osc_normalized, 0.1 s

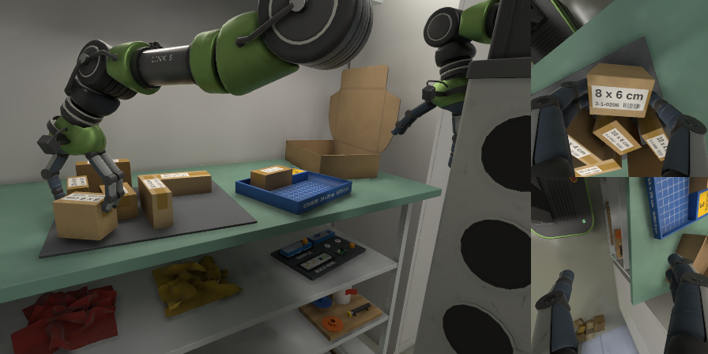R 174 -223 179, 34 0 -94, 94 0 34, 126, tips 0 -75 146, 12 74 147, -12 74 147. L 391 442 77, 0 0 -100, 59 81 0, 75, tips 0 46 145, 12 -46 146, -12 -46 146. Base. Camera -221 439 277, 82 -51 -27, -52 -85 4

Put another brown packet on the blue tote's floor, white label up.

[0.000, 0.000, 0.000, 0.000, 0.000, 0.000, -1.00, 0.000, 0.000, 0.000, 0.000, 0.000, 0.000, 0.000, 0.000, 0.000, 0.006, -0.052, 0.129, -0.001, 0.000, -0.013, 0.04, 0.000, 0.000, 0.000, 0.000, 0.000, 0.000, 0.000, 0.000, 0.000, 0.000, 0.000, 0.000]
